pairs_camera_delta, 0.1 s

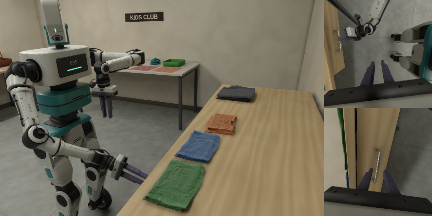R -87 356 1120, 90 43 -3, -36 79 50, 40. L -296 40 1230, 3 93 36, -95 -8 29, 24. Base. Camera 1436, -3 -93 -36

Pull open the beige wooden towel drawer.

R: position x=+4 y=+2 z=+0 rotation rx=+0.0 ry=+0.0 rz=+0.1 grip=-10 | L: position x=+0 y=+0 z=+0 | base forward=+0 left=+0 turn_left=+0.0
